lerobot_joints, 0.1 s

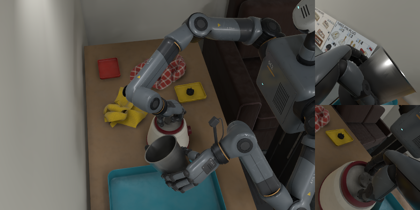R joints 104 30 -108 58 -43 107 23, 517 -39 159, 1 0 -100, -96 -28 -1, 48, tips 17 15 124, 26 79 125, 6 79 125, -13 40 67. L joints 26 39 -5 133 19 -94 101, 589 245 310, 61 -49 -62, -62 -78 1, 90, tips 16 24 117, 27 -83 125, 6 -82 126, -16 -83 122. Torso joints 589. Camera 769 745 1241, -16 -62 -77, -97 24 1
{"right_j1.pos": 103.5, "right_j2.pos": 30.1, "right_j3.pos": -108.3, "right_j4.pos": 57.9, "right_j5.pos": -43.5, "right_j6.pos": 107.2, "right_j7.pos": 22.9, "right_grip.pos": 50, "right_thumb_x.pos": 17.0, "right_thumb_y.pos": 14.5, "right_thumb_z.pos": 123.9, "right_index_x.pos": 26.5, "right_index_y.pos": 78.9, "right_index_z.pos": 124.9, "right_middle_x.pos": 5.6, "right_middle_y.pos": 79.0, "right_middle_z.pos": 124.6, "right_ring_x.pos": -13.1, "right_ring_y.pos": 40.2, "right_ring_z.pos": 66.6, "left_j1.pos": 25.6, "left_j2.pos": 38.9, "left_j3.pos": -4.8, "left_j4.pos": 132.9, "left_j5.pos": 18.9, "left_j6.pos": -94.2, "left_j7.pos": 100.7, "left_grip.pos": 94, "left_thumb_x.pos": 15.9, "left_thumb_y.pos": 24.2, "left_thumb_z.pos": 117.0, "left_index_x.pos": 26.8, "left_index_y.pos": -82.8, "left_index_z.pos": 125.2, "left_middle_x.pos": 5.6, "left_middle_y.pos": -82.0, "left_middle_z.pos": 126.0, "left_ring_x.pos": -15.8, "left_ring_y.pos": -83.2, "left_ring_z.pos": 121.5, "t1.pos": 588.9}

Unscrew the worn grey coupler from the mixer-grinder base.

{"right_j1.pos": 100.9, "right_j2.pos": 36.9, "right_j3.pos": -107.2, "right_j4.pos": 62.7, "right_j5.pos": -34.9, "right_j6.pos": 97.5, "right_j7.pos": 44.9, "right_grip.pos": 50, "right_thumb_x.pos": 16.9, "right_thumb_y.pos": 14.4, "right_thumb_z.pos": 124.0, "right_index_x.pos": 26.0, "right_index_y.pos": 78.2, "right_index_z.pos": 125.3, "right_middle_x.pos": 5.6, "right_middle_y.pos": 79.1, "right_middle_z.pos": 124.6, "right_ring_x.pos": -13.2, "right_ring_y.pos": 40.5, "right_ring_z.pos": 65.9, "left_j1.pos": 25.5, "left_j2.pos": 38.8, "left_j3.pos": -4.7, "left_j4.pos": 133.1, "left_j5.pos": 18.9, "left_j6.pos": -94.2, "left_j7.pos": 100.8, "left_grip.pos": 79, "left_thumb_x.pos": 15.8, "left_thumb_y.pos": 0.8, "left_thumb_z.pos": 124.7, "left_index_x.pos": 24.8, "left_index_y.pos": -56.7, "left_index_z.pos": 120.2, "left_middle_x.pos": 5.6, "left_middle_y.pos": -65.8, "left_middle_z.pos": 122.0, "left_ring_x.pos": -16.8, "left_ring_y.pos": -77.2, "left_ring_z.pos": 120.9, "t1.pos": 590.1}
